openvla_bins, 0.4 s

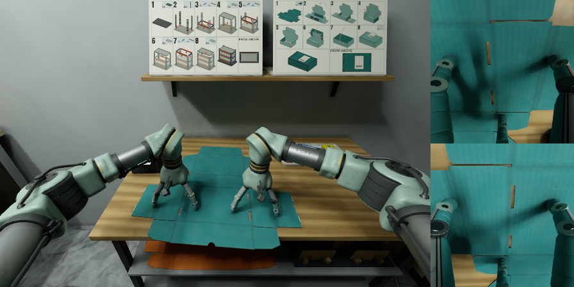R 133 203 639, 0 85 52, -82 -30 48, 142, tips 0 -82 146, 71 42 147, -72 41 146. L -134 192 658, 0 85 52, -91 22 -36, 142, tips 0 83 146, 71 -42 146, -72 -41 146. Base. Head 0 31. Camera 520, 0 -86 -52

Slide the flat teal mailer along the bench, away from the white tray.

128 142 105 127 122 124 255 128 128 128 128 128 128 128 128 128 128 146 97 129 122 124 255 128 127 129 128 128 128 129 129 128 128 128 128 128 128
